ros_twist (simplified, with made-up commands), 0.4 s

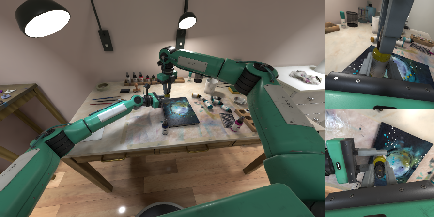R 696 -156 140, -1 0 -100, 47 -88 0, 22. L 697 -163 89, 27 -95 -17, -96 -28 1, 32. Base. Camera 139 -17 500, 74 -15 -66, -20 -98 0

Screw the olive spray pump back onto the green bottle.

right_twist: {linear: {x: 0.000, y: 0.000, z: 0.000}, angular: {x: 0.00, y: 0.00, z: 0.00}}
right_gripper: {position: 0.000}
left_twist: {linear: {x: 0.000, y: 0.000, z: 0.000}, angular: {x: 0.00, y: 0.00, z: 0.00}}
left_gripper: {position: 0.022}
cmd_vel: {linear: {x: 0.000, y: 0.000}, angular: {z: 0.000}}
